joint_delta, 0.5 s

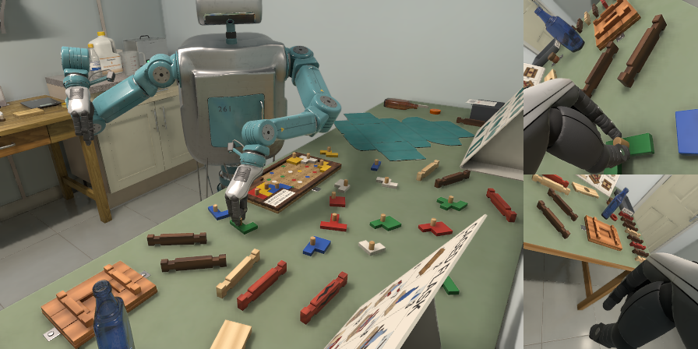R joints 7 58 49 133 73 -106 17, 380 -441 975, 0 0 -100, 100 0 0, 12, tips 15 28 125, 15 65 126, 7 43 74. L joints 81 3 -72 67 47 -62 27, 625 -67 809, 0 0 -100, -82 58 0, 2, tips 15 -33 125, 16 -57 126, 6 -43 74. Torso joints 202. Base. Camera 1410 -153 1310, -89 17 -43, 20 98 -3

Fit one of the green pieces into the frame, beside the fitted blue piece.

R500500500500500500500501t500500499i500500500m500500500 L521508515528513464505498t500495499i501505499m500500496 B500500500
